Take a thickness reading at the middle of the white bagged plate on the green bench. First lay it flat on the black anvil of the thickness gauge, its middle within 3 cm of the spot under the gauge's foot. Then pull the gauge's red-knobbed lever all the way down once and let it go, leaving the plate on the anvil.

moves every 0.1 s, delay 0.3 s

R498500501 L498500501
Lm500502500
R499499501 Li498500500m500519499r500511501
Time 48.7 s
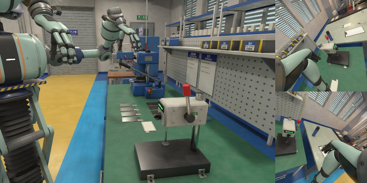C516 R440510390500600500580500441096t515488623i521606624m504606625r487607622e366469343 L487506494501600500419501558096t515512623i521394624m504394625r487393622e436516561

Li496500500m500544485r500542494
Li495500500m501554462r502563467
Lm502540457r503550448
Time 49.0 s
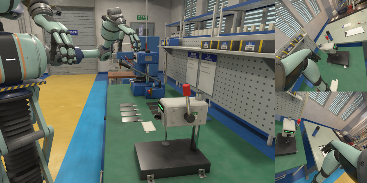C516 R440510390500600500580500441096t515488623i521606624m504606625r487607622e366469343 L487506494501600500419501558096t515512623i521394624m504396625r487394622e436516561

Li498500500m502517470r502522457
Lm501504488r501503478
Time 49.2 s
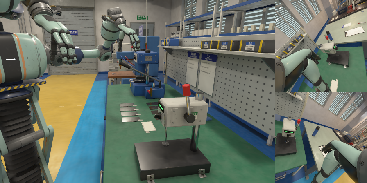C516 R440510390500600500580500441096t515488623i521606624m504606625r487607622e366469343 L487506494501600500419501558080t515512623i517394624m504440608r488439613e436516561

Lm500501494r500500492
Lm500500495r500499496
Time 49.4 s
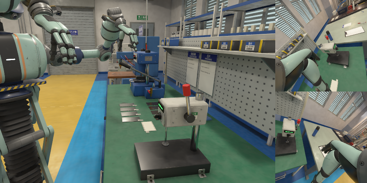C516 R440510390500600500580500441096t515488623i521606624m504606625r487607622e366469343 L487506494501600500419501558072t515512623i516396624m505455585r490460580e436516561

L499499501
L501501502500499500500
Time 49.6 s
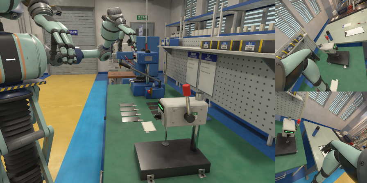C516 R440510390500600500580500441096t515488623i521606624m504606625r487607622e366469343 L487506494501600500419501558072t515512623i515395624m506457578r490460568e436516561

L504505504501497500500
L507509507501495500500
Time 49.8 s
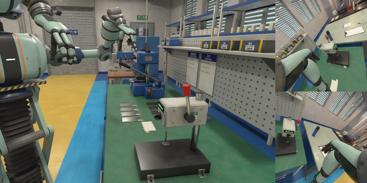C516 R440510390500600500580500441096t515488623i521606624m504606625r487607622e366469343 L487506494501600500419501558072t515512623i515394624m506457574r490460566e436516561

L510512509501493500500
L513516511502491500500
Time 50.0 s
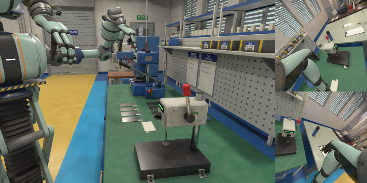C516 R440510390500600500580500441096t515488623i521606624m504606625r487607622e366469343 L488506494501600500418501557072t515512623i515394624m506456574r490460566e436516561

Re504507498 L516520512503489499500e505503496
L517523513504488499500e506505495
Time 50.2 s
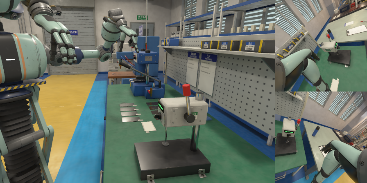C516 R440510390500600500580500441096t515488623i521606624m504606625r487607622e366469343 L490509495501600501415500553072t515512623i515394624m506456574r490460566e436517561

L518526515504488499500e504505497
L518530515504488499500e502504498
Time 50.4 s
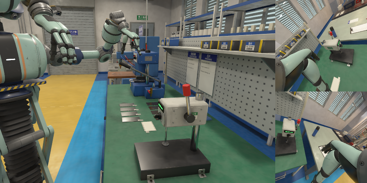C516 R440510390500600500580500441096t515488623i521606624m504606625r487607622e366469343 L493513498500600503412499547072t515512623i515394624m506456574r490460566e435520561

L517533515505487499500e504506496
L517531514506487498500e506505494
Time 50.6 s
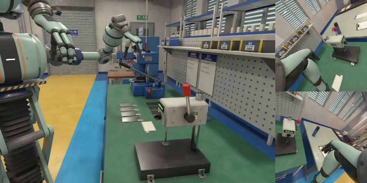C516 R440510390500600500580500441096t515488623i521606624m504606625r487607622e366469343 L498518501500600506408498538072t515512623i515394624m506456574r490460566e435523561

L516535513506488497500e505506495
L515535511506489497500e504506496
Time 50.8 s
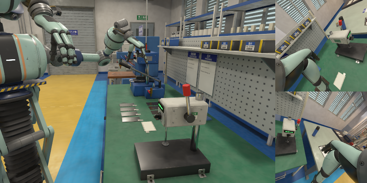C516 R440510390500600500580500441096t515488623i521606624m504606625r487607622e366469343 L502526504500600509404497529072t515512623i515394624m506456574r490460566e435527560

L512535508507490497500e506506494
L511533505507491495500e507504493
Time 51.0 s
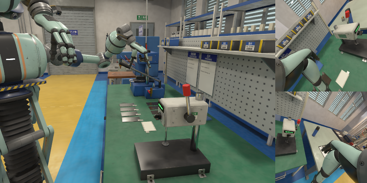C516 R440510390500600500580500441096t515488623i521606624m504606625r487607622e366469343 L506533507500599514402497519072t515512623i515394624m506456574r490460566e435532559

L509533502507493495500e508505492
L507530500507494495500e509505491
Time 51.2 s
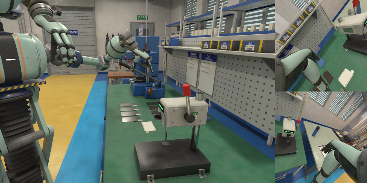C516 R440510390500600500580500441096t515488623i521606624m504606625r487607622e366469343 L510541510500598519401498510072t515512623i515394624m506456574r490460566e435536558

L506527497506495495500e510504490
L505524495506497495500e511504489
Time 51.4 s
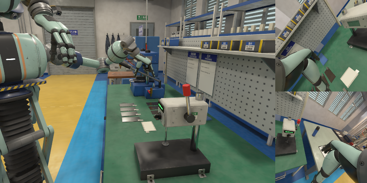C516 R440510390500600500580500441096t515488623i521606624m504606625r487607622e366469343 L514551511502597526400502502072t515512623i515394624m506456574r490460566e435540556

L504521494505498495500e511506488
L503517493504498494500e511506488
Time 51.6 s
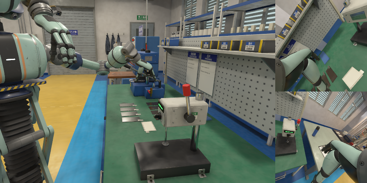C516 R440510390500600500580500441096t515488623i521606624m504606625r487607622e366469343 L515555511504595530400505498072t515512623i515394624m506456574r490460566e436543554

L502514493504499495500e511505488
L501512493504500496500
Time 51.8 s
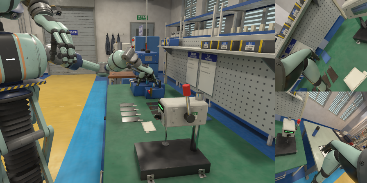C516 R440510390500600500580500441096t515488623i521606624m504606625r487607622e366469343 L517561509506594534400508496072t515512623i515394624m506456574r490460566e436545553

L500509494503500496500
L499506496501500497500
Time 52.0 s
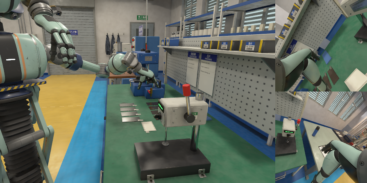C516 R440510390500600500580500441096t515488623i521606624m504606625r487607622e366469343 L519565507510592539401513495072t515512623i515394624m506456574r490460566e437546552

L499504499500500498500
hold
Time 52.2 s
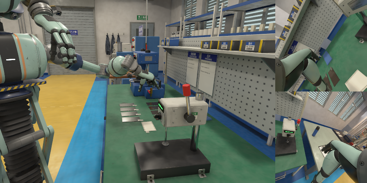C516 R440510390500600500580500441096t515488623i521606624m504606625r487607622e366469343 L519567505513590541401516495072t515512623i515394624m506456574r490460566e438546551

hold
hold
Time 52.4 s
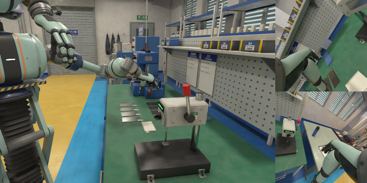C516 R440510390500600500580500441096t515488623i521606624m504606625r487607622e366469343 L520568504515590542402518496072t515512623i515394624m506456574r490460566e438547551

L497500502
L498501502t500499500i500501500
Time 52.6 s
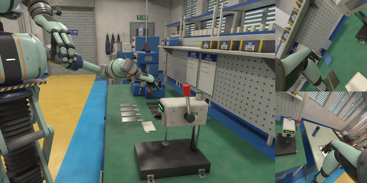C516 R440510390500600500580500441096t515488623i521606624m504606625r487607622e366469343 L520568504515590542402518496072t515512623i515394624m506456574r490460566e438547551

L499507502499499500500t500496501i500504501
L499516500496499501500t500492501i500507501
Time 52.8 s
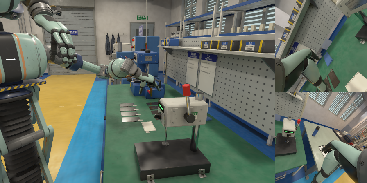C516 R440510390500600500580500441096t515488623i521606624m504606625r487607622e366469343 L520568504515590541402518496072t515512623i515395624m506456574r490460566e438547550

L500530498492499502500t500490501i500509501
L502542496490498503500t500489501i500510501e498524486
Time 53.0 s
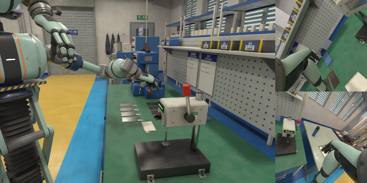C516 R440510390500600500580500441096t515488623i521606624m504606625r487607622e366469343 L520570504514590540402518495068t515510624i515397624m506456574r490460566e438548550

L503549495488498504500t500491498i500510496
L503550494488498504500t500491492i500511490
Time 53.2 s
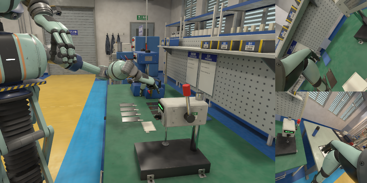C516 R440510390500600500580500441096t515488623i521606624m504606625r487607622e366469343 L520576503513592536402516493060t515504624i515402625m506456574r490460566e436552549

L503552494487498503500t500489485i500510486
L503550494487498503500t500490485i500509487
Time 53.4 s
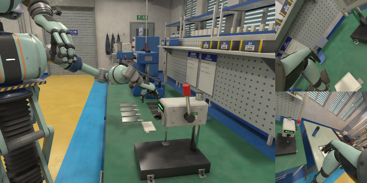C516 R440510390500600500580500441096t515488623i521606624m504606625r487607622e366469343 L522587501509596528401512490049t515498624i515410625m506456574r490460566e435556548

L502550495488498503500t501491490i501509492
L503547495489498503500i501503496
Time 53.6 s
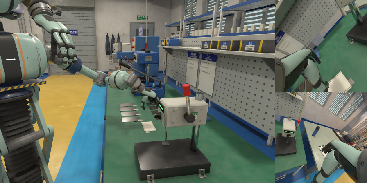C516 R440510390500600500580500441096t515488623i521606624m504606625r487607622e366469343 L523602498505598517401507487035t516488614i516419613m506456574r490460566e432562545

L502536496491498502500i500502499e503515481
L501523498494499501500t500496499i500503500
